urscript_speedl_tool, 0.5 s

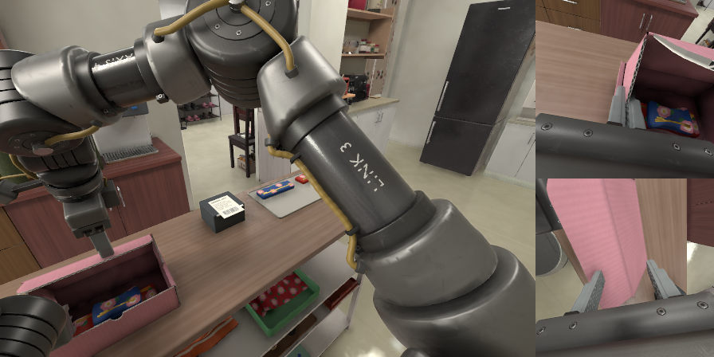R -311 305 344, -15 97 20, -57 -25 78, 63. L -413 430 264, -52 50 70, 81 0 59, 2. Base. Head -38 28. Camera 1395, 0 47 88, 100 0 0

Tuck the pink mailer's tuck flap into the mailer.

speedl(in_tool([-0.001, -0.007, 0.086, 0.08, 0.00, 0.00]), a=5) # right
rq_move(109) # right
speedl(in_tool([0.000, 0.000, 0.000, 0.00, 0.00, 0.00]), a=5) # left
rq_move(255) # left
set_base([0.000, 0.000, 0.000])
set_head([0.00, 0.00])
